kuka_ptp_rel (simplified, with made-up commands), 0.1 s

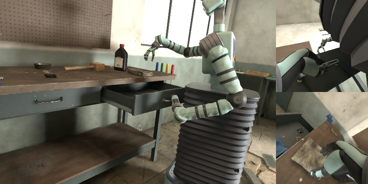R joints 72 52 -43 91 117 -81 1, 556 -103 1004, 2 8 -100, 34 94 8, 53, tips 13 6 104, 18 72 105, 4 72 105. L joints -31 3 2 105 148 -86 -80, 239 137 774, 44 -82 -36, -40 17 -90, 0, tips 12 -37 102, 17 -43 104, 3 -36 101. Torso joints 221. Base. Camera -104 1287 1085, 46 -86 -23, -87 -49 9

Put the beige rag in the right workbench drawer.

R: PTP_REL {A1 0.05, A2 -0.19, A3 0.05, A4 -0.76, A5 0.16, A6 -0.15, A7 -0.58}
R: GRIP(53.9)
